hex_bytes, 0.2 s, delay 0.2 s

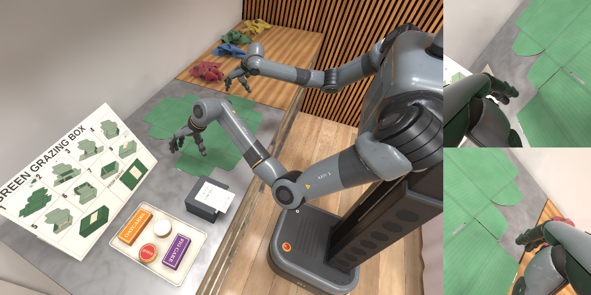R 80 665 989, 20 98 9, -89 14 44, 96, tips 17 -13 122, 29 106 123, 6 107 125, -18 107 121. L -123 665 582, 6 97 -23, 88 -16 -44, 96, tips 17 13 122, 29 -106 123, 6 -107 125, -18 -107 121. Base. Camera 1555, 0 75 67, 100 1 0

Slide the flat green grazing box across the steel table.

8188C18A280080080000080080080080080080080080080080080080083372C899800800800000800800800800800800800800800800800800800800800
